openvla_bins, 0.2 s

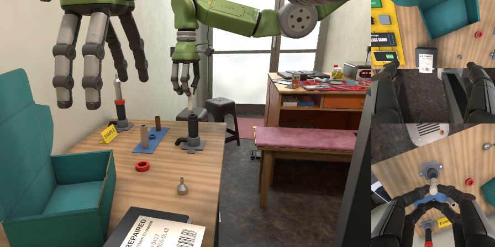R 0 -103 801, -2 96 27, -48 23 -85, 8, tips 18 -11 146, 18 13 146, -18 5 145, -18 -5 145. L -104 -56 353, 3 93 36, 23 -36 91, 126, tips 18 74 147, 18 -74 147, -18 -74 147, -18 74 147. Base. Camera 374, -3 -93 -36

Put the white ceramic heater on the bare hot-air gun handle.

130 131 127 130 127 126 0 128 128 128 128 128 128 128 128 128 128 128 128 128 128 128 128 128 128 255 128 128 128 128 128 128 128 128 128 128 128 128 128 128 128
